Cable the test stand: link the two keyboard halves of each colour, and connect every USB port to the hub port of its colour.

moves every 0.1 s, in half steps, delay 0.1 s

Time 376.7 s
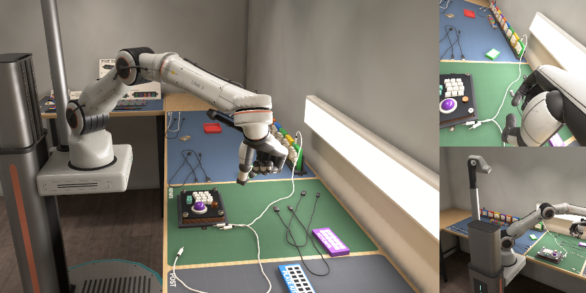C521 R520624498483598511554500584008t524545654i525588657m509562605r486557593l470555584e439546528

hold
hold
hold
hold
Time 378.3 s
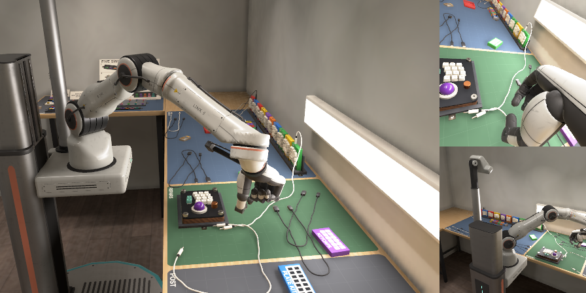C521 R519644498483598511554500584008t524546654i525588657m509562605r486557593l470556584e441550525

R492478503500502500500t500499500
R489458505500506500500
R489448507502516500500
R491452511504528502500
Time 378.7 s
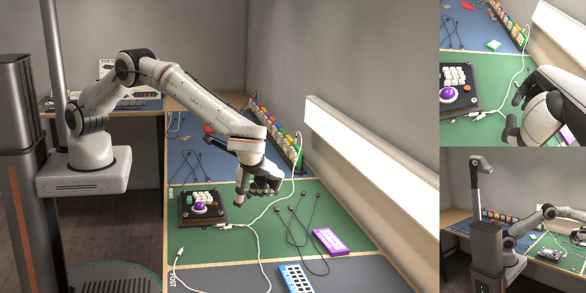C521 R517638498483598512557500582009t524545654i525588657m509562605r486557593l470556584e439546526

R496458515504536502500
R500466516504538500500
R502474516504538500500
R502480516504536500500
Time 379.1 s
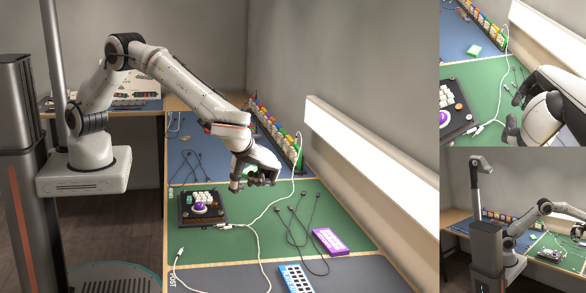C521 R518630501487597519577498563009t524545654i525588657m509562605r486557593l470556584e432536530

R502488518502536500500
R502492518502536500500
R504496518504536502500
R504500518504538502500
